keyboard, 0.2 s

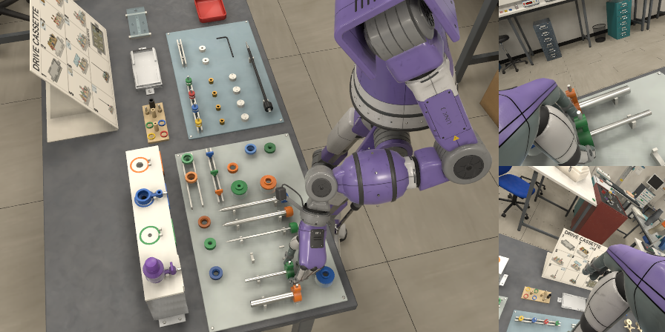R -59 661 953, 0 100 0, -99 0 11, 96, tips 15 -12 123, 21 106 124, 4 106 125, -13 107 122. L 95 1119 491, -35 93 -8, -23 0 97, 15, tips 15 -26 124, 16 -68 125, 6 -43 71, -10 -40 63. Base. Camera 1141, 0 82 57, 100 0 0

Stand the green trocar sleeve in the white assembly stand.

L> r21 x14 index 0 1 0 middle 0 0 -2 ring 0 0 -1
